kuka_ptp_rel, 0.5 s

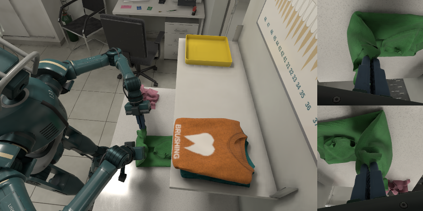R joints 94 46 -89 107 -82 60 -33, 484 -79 1041, 20 50 -84, -97 0 -23, 3. L joints 84 39 -76 105 -91 69 -29, 485 50 1040, 20 -49 -85, 97 -1 24, 4. Torso joints 406. Base. Camera 593 -430 1813, -4 62 -78, 100 6 0

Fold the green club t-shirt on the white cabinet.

R: PTP_REL {A1 -0.14, A2 -0.50, A3 0.07, A4 -1.22, A5 -0.58, A6 -0.30, A7 -0.38}
R: GRIP(1.1)
L: PTP_REL {A1 0.03, A2 -0.62, A3 0.06, A4 -1.71, A5 0.11, A6 0.05, A7 -1.25}
L: GRIP(4.7)
